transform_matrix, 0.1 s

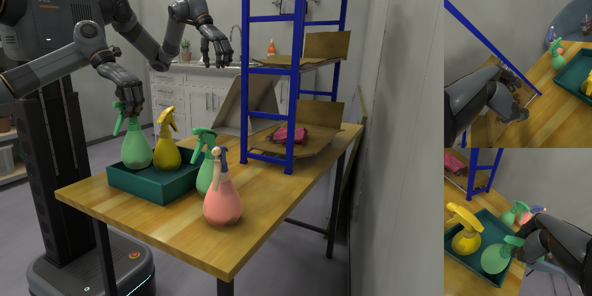R 430 -43 221, 1 3 -100, 100 7 1, 11, tips 16 31 124, 25 59 125, 6 57 124, -13 55 121. L 471 299 325, 5 -2 -100, -96 26 -6, 52, tips 17 -13 123, 27 -81 124, 6 -81 124, -16 -81 121. Base. Camera 1118 -610 413, -53 78 -34, 83 56 -1
right matrix: -0.074 0.997 0.005 0.430 0.997 0.074 0.032 -0.043 0.031 0.008 -0.999 0.221; gripper: 0.011; thumb: 0.016 0.031 0.124; index: 0.025 0.059 0.125; middle: 0.006 0.057 0.124; ring: -0.013 0.055 0.121
left matrix: -0.258 -0.965 0.054 0.471 -0.966 0.258 -0.016 0.299 0.001 -0.056 -0.998 0.325; gripper: 0.052; thumb: 0.017 -0.013 0.123; index: 0.027 -0.081 0.124; middle: 0.006 -0.081 0.124; ring: -0.016 -0.081 0.121
base: 0.000 0.000 0.000

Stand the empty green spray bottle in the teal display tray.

right matrix: -0.078 0.997 0.008 0.430 0.996 0.078 0.038 -0.043 0.037 0.011 -0.999 0.196; gripper: 0.000; thumb: 0.022 0.067 0.108; index: 0.023 0.037 0.116; middle: 0.006 0.047 0.119; ring: -0.013 0.049 0.119
left matrix: -0.258 -0.965 0.054 0.472 -0.966 0.258 -0.016 0.300 0.001 -0.056 -0.998 0.325; index: 0.026 -0.080 0.124; ring: -0.015 -0.081 0.121
